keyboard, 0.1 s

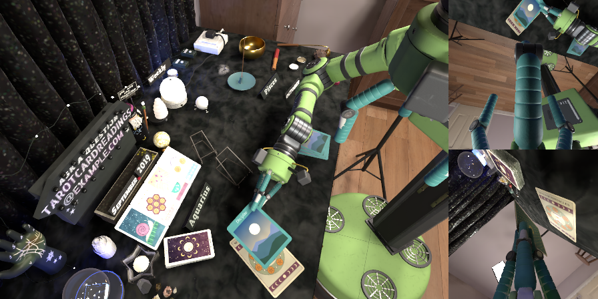R 62 627 297, -51 36 -78, 25 93 26, 4. L 191 259 203, 0 100 0, -40 0 91, 102. Camera 715, -2 80 61, 100 2 0

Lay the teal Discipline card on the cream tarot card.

R> d3 f4 s5 x4
